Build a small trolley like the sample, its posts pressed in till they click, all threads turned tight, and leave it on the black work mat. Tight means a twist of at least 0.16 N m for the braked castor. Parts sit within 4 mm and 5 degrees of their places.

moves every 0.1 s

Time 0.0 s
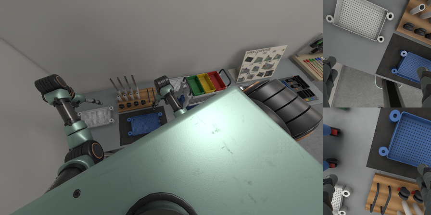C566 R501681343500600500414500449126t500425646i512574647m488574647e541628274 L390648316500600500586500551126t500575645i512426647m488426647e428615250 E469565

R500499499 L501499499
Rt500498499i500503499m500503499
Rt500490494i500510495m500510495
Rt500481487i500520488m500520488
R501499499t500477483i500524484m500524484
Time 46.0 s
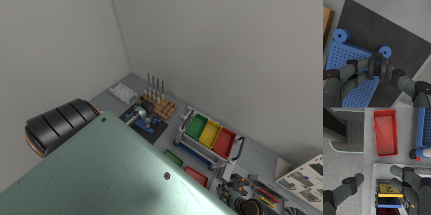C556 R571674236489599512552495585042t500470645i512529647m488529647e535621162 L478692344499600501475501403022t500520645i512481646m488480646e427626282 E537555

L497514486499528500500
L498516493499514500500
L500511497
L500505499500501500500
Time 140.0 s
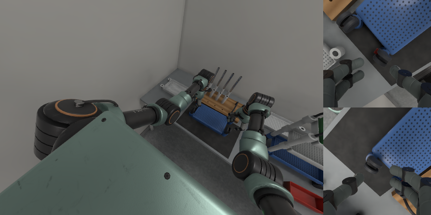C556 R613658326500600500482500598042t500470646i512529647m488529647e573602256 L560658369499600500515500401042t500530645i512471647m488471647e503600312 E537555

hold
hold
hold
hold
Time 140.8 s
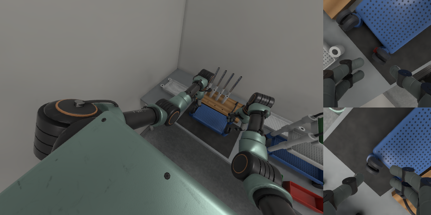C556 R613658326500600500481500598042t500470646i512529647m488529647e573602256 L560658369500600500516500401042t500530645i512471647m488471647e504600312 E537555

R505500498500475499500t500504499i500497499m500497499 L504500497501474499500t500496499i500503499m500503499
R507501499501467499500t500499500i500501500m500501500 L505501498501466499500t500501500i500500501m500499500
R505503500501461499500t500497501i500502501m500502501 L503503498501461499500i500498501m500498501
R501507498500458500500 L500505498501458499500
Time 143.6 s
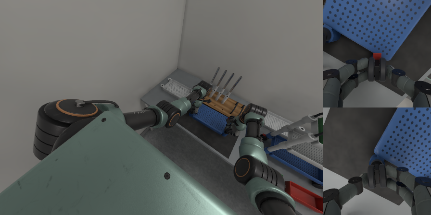C556 R616674322500600500518500598023t500480645i512520646m488520647e575604254 L562674364500600500475500403023t500520645i512480647m488480647e505601310 E537555

R497500495500556500500 L496499495500560500500
R496499495500556500500 L495499496500559501500
R495499496500556500500 L495499497500560501500
R495500497500555500500 L495499498500559500500
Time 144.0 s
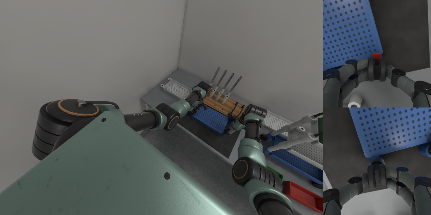C556 R615674321500600500577500564023t500480645i512520646m488520647e574606252 L561674363500600501416500445023t500520645i512480647m488480647e504604308 E537555

R495500498500556500500 L494499499500560500500
R495499498500556500500 L495499500500560500500
R495499499500557500500 L495499501500560501500
R495500500500556500500 L495499502500560501500
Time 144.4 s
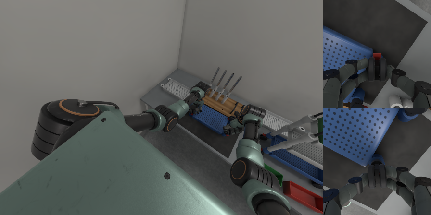C556 R614674321500600500600500491023t500480645i512520646m488520647e573607252 L560674363500600500403500525023t500520645i512480647m488481647e502605308 E537555

R496500501501556500500 L496499502500560500500
R496499502501555500500 L497499503500559500500
R497499502500555500500 L498499503500558500500
R497500503500556500500 L499499504500559500500
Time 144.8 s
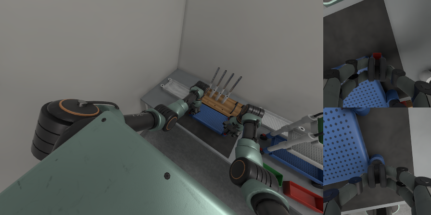C556 R613674322500600500557500418023t500480645i512520646m488520647e573606253 L558674364500600500463500593023t500520645i512480647m488481647e502605309 E537555

R498500503500557500500 L500499504500560500500
R499499503500557500500 L501499503500561500500
R500499503500552500500t500508497i500493498m500492497 L502499503500556500500t500491497i500508498m500508498
R500499502501531500500t500502500i500498500m500498500 L501498501500533500500t500498499i500502499m500502499
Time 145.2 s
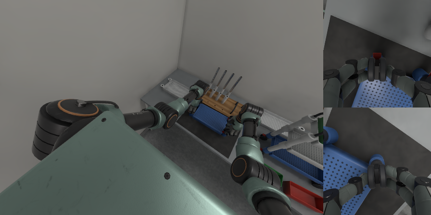C556 R612674323500600499483499401023t500480645i512520646m488520647e574605254 L559674366499600500543500590023t500520645i512480647m488480647e503603311 E537555

R500496501t500499500i500501500m500501500 L501496500t500501500i500499500m500499500
R499492500t500498500i500502500m500502500 L500492499t500502500i500498500m500498500
R499488500500493500500t500497500i500503500m500503500 L500487499500493500500t500503500i500497500m500497500
R499486499500472500500t500495500i500505500m500506500 L499486498500472500500t500506500i500495500m500495500
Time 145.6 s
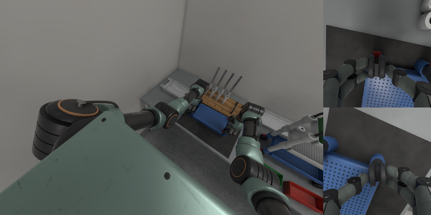C556 R612672323500600500476500403028t500478645i512523647m488523647e573605254 L559671366499600500550500587028t500522646i512477647m488478647e502603310 E537555

R499487498500451499500t500494500i500506499m500505499 L499488498501452500500t500506500i500494500m500493500
R499492498500441499500i500504499 L498493498501441500500i500497500m500495500
R499497498500439500500i500502500 L498496499500439500500m500498500
R499499499500439500500 L499499499500439499500
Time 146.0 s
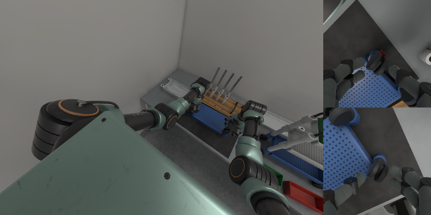C556 R612668323500600500549500413038t500472645i512528646m488528646e572606254 L559669366499600500477500597039t500528646i512472647m488472647e502604309 E537555

R499499499500440500500 L499499499500440500500
R499499499500439500500 L499499498500439500500
R499498498500440500500 L499498499500440500500
R499499498500439500500 L499499498501439500500
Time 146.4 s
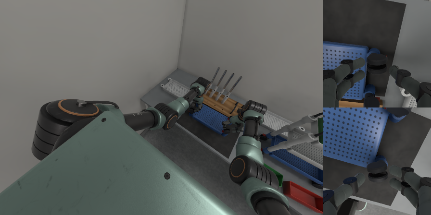C556 R612668323500600500598500479039t500472645i512528647m488528646e572605254 L559669366500600500412500547039t500528646i512472647m488472647e502604309 E537555

R499499498500439500500 L499499499501439500500
R500499499500438500500 L499499498500438499500
R500499499500439499500 L499499499500439499500
R500500499500440499500 L499500499500440500500
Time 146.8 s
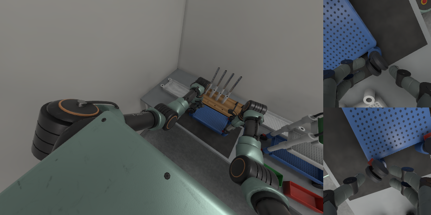C556 R612668323500600500580500560039t500472645i512528647m488528646e572605254 L558669366500600500406500465039t500528646i512472647m488472647e502605309 E537555

R499501498500439500500 L500500499500439500500
R499501498500452500500 L499501498500452500500
R500500499500475500500 L499500498500475500500
hold
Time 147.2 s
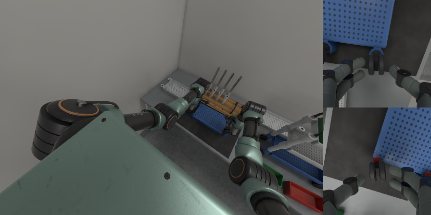C556 R612669323500600500528500596039t500472645i512528647m488528646e572606254 L558669366500600500447500415039t500528646i512472647m488472647e502604309 E537555

hold
hold
R499499498
R499500498500500500500t500504500i500496500m500496500 L499500499t500495500i500505500m500506500
R498505498500499500500i500495500 L499504500501498500500i500506500
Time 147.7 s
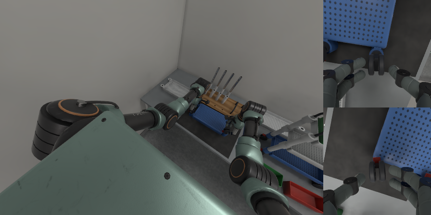C556 R612670323500600500527500596036t500473645i512526647m488526646e572606254 L559670366500600500447500415035t500526646i512474647m488474647e502604309 E537555

R498509499500498500500t500505500i500495500m500496500 L499509500501496500500t500495500i500506500m500506500
R499510498500498500500t500504500i500495500m500496500 L499510500500496500500t500495500i500506500m500507500
R500508499t500504500i500495500m500496500 L499508499t500495500i500506500m500506500
Rt500504500i500495500m500496500 L499504499t500495500i500501500m500502500
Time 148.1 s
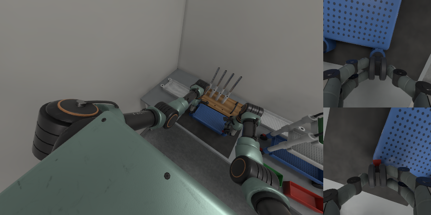C556 R612673323500600500525500597027t500478645i512522647m488522646e573605254 L559673366499600500451500413025t500522646i512480647m488480647e503603310 E537555

R499501499500504500500t500504500i500500499m500496500 L499502498500504500500t500495498i500504498m500504498
R500500500500524500500t500502500i500498499m500499500 L500502499500524500500t500490496i500508497m500508497
R500500502500545500500t500506498i500493498m500495499 L501501501500546500500t500486494i500512496m500512496
R501500502500557500500t500511496i500489497m500491497 L502501502500558500500
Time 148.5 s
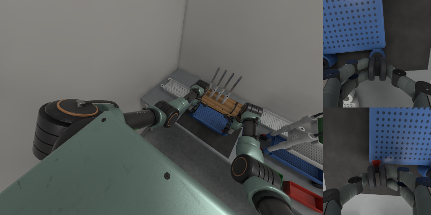C556 R613674324500600500562500579024t500480645i512520646m488522647e574604255 L559674367500600500420500440023t500521645i512480647m488481647e503602311 E537555

R502500502500560500500t500513495i500489497m500489497 L502501501500561500500t500486495
R503499501501561500500t500514495i500489497m500488496 L502500500500562500500
R503499501501561500500t500513495 L503500500500562500500
R503499500500562500500 L503500499500562500500
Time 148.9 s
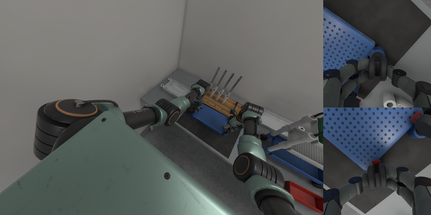C556 R614674325500600500600500505023t500480645i512520646m488521646e575603256 L561674367500600500402500521023t500521645i512481646m488481647e504600312 E537555

R504499499500561500500m500489497 L503500498500561500500
R503499498500561500500 L503500498500562500500
R503499497500561500500 L502500497500563500500
R503499496500561500500 L502500497500562500500
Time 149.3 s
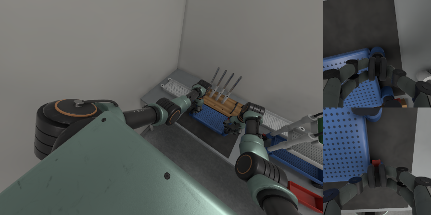C556 R615674325500600500577500436023t500480645i512520646m488521646e576601256 L562674367500600500442500582023t500521645i512481647m488481647e505599313 E537555

R502499496500562500500 L501500496500562500500
R501499495500560500500 L501500495500561500500
R501499495500561500500 L500501495500562500500
R500499496500552500500t500508497i500494498m500494498 L499500495500552500500t500492497i500507498m500507498
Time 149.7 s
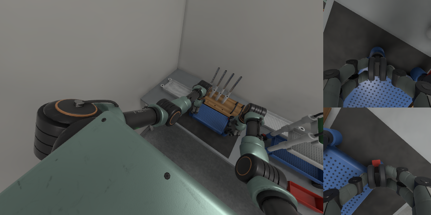C556 R616674323500600500501500400023t500480645i512519646m488520646e577603255 L562674365500600500524500597023t500520645i512480647m488481647e505600312 E537555

R500498497500530500500t500501500i500499500m500499500 L499499496501531500500t500499500i500501500m500501500
R500496499t500499500i500501500m500501500 L500497498t500501500i500499500m500499500
R500491499t500498500i500503500m500502500 L500492498t500502500i500498500m500497500
R499487499501491499500t500497500i500504500m500503500 L500488498500492500500t500503500i500497500m500497500
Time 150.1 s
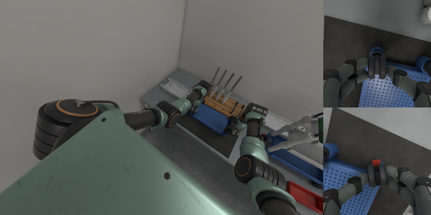C556 R616673322500600500475499403027t500478646i512521647m488523647e576603254 L562673364500600500549500587027t500522645i512478647m488479647e505601310 E537555

R498486499501469500500t500494500i500506500m500506500 L499486498500470499500t500506500i500494500m500493500
R498488498500449500500 L498488499500449499500
R499492499500441500500t500496500m500503500 L498493499500440500500
R498497499500440500500 L498497499500440500500
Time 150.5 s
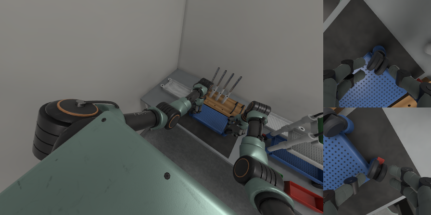C556 R616669322500600500542500409038t500472646i512527647m488528647e575605254 L562669364500600500482500598039t500528645i512473647m488473647e505602309 E537555

R499499499500438500500 L499499499500439500500
R499499499500439500500 L499499499500439500500
R499499498500439500500 L499498499500439500500
R499499498500440500500 L498499498500440500500
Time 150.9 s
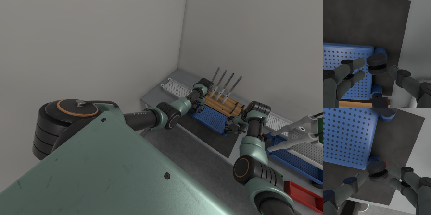C556 R616669322500600500593500463038t500472646i512527647m488528647e575604254 L562669364500600500420499560039t500528645i512472647m488472647e505602309 E537555

R499499498500439500500 L499499498500439499500
R499499499500440500500 L499499499500439499500
R499499499500439500500 L499498499500439500500
R500498499501439500500 L499498499500439500500
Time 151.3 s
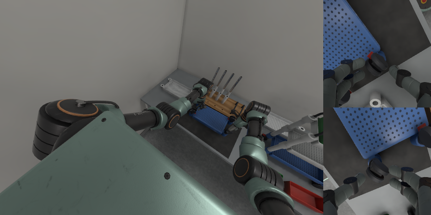C556 R616669322500600500584500555038t500472646i512527647m488528647e575604254 L562669364500600500405500469039t500528645i512472647m488472647e504602309 E537555

R500499498501439500500 L499499499501439500500
R500501498500439500500 L499502498500439500500
R499502499500454500500 L500501498500455500500
R499500499500478500500 L499500499500478500500
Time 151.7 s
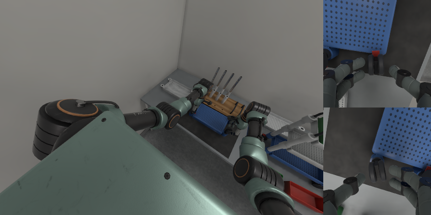C556 R616669322500600500526500596038t500472646i512527647m488528647e575605254 L562669364500600500449500414039t500528645i512472647m488472647e505602309 E537555

R499499499
hold
hold
hold
R499504499500496500500t500505500i500495500m500495500 L499504500500498500500t500495500i500506499m500506499
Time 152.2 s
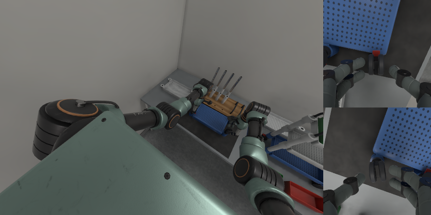C556 R616669322500600500525500597038t500472646i512527647m488528647e575605254 L562669364500600500451500413039t500528645i512472647m488472647e505602309 E537555

R499510499500494500500 L500510500500496500500
R499511499500495499500t500505500i500495500m500495500 L500510500t500495500i500506500m500506500
R499508499t500505500i500495500m500495500 L499508499t500495500i500505500m500505500
R499504499t500505500i500495500m500495500 L499504499t500495500i500505500m500505500
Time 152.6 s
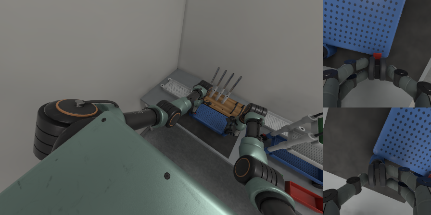C556 R616673322500600500519500598029t500477646i512522647m488523647e575604254 L562673364499600500454500411029t500523645i512478647m488478647e505600311 E537555

R499501498500504500500t500505500i500495500m500495500 L498501499501504499500t500495500i500505500m500505500
R498500497500524500500t500502499i500498499m500498499 L498499498500523499500t500498499i500502499m500502499
R497500495500546500500t500507497i500494498m500494498 L496500496500545500500t500492497i500506498m500505498
R496500495501558500500t500513495i500490496m500490496 L495500496500559501500t500487495i500510496m500509497
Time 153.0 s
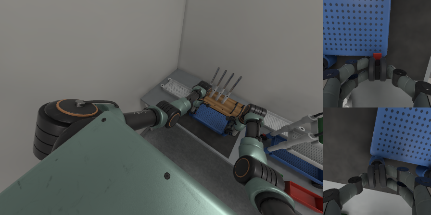C556 R616674322501600500540500592025t500479646i512521647m488521647e575605254 L562674364500600500436500423025t500522646i512479647m488480647e505602310 E537555

R496500496501559500500t500514495i500489496m500488496 L495499497500560500500t500486495i500511497m500510497
R495499497500561501500i500488496 L495499498500561500500t500486495i500511497
R495499498500560501500 L495499500500560500500
R495499499500561500500 L495499501500561500500
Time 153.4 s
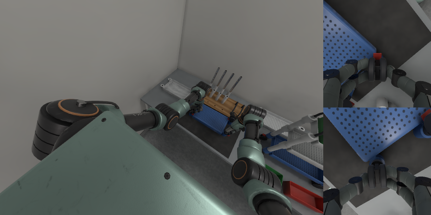C556 R614674321500600500598500521023t500480645i512520646m488521646e574606252 L561674363500600500400500508023t500521645i512480646m488481646e503604309 E537555

R495499499500561500500 L495499502500560500500
R495499500500562500500 L496499502501561500500
R496499501500561500500 L497499503501561500500
R497499502500560500500 L498499503500560500500
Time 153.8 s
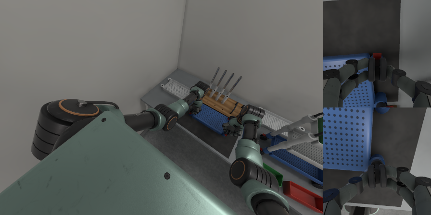C556 R613674321500600500580500440023t500480645i512520646m488521646e573607252 L559674364500600500440500580023t500521645i512480647m488481646e502605309 E537555

R497499503500561500500 L499499504500561500500
R498499503500561500500 L500499504500562500500
R499499503500560500500 L501499504500561500500
R500499503500551500500t500508497i500493498m500493498 L502499503500552500500t500492497i500507498m500506498
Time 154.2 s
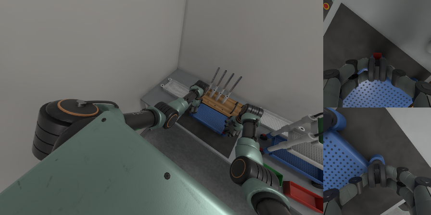C556 R612674323500600500508500400023t500480645i512520646m488520646e573606254 L559674366500600500521500598023t500520645i512480647m488481646e503603311 E537555

R500498502500530500500t500501500i500499500m500499500 L502498501500530499500t500499500i500501500m500501500
R500496500500510500500t500499500i500501500m500501500 L501495499501510499500t500501500i500499500m500499500
R500491499t500497500i500502500m500502500 L501491498t500503500i500498500m500498500
R499487499501491499500t500497500i500503500m500503500 L501487498500491500500t500504500i500497500m500497500
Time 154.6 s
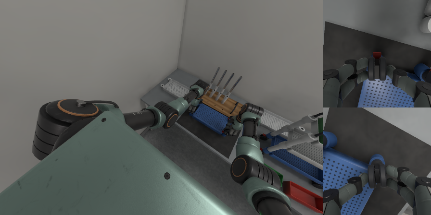C556 R612673323500600500481499402027t500478645i512522647m488523647e573605254 L559673366500600500547500588027t500522645i512478647m488479647e502603310 E537555

R499486499501469499500t500494500i500506500m500505500 L499486499500469500500t500506500i500494500m500494500
R498489498500450500500m500505500 L499488499500449500500
R499493499499441500500t500496500m500503500 L498493498500441500500i500497500
R499497499500440500500t500498500 L499497499500440500500
